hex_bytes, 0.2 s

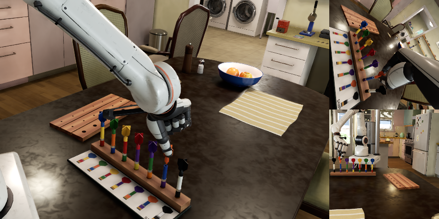R 62 486 741, 29 95 8, 0 -9 100, 0, tips 22 53 176, 25 77 178, 9 64 89, -14 61 79, -32 59 72. Camera 659, 5 45 89, 99 -11 0

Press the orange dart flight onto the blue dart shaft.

8097FD8267EB7F0804FFF800800800800800800800800800800800800800800800
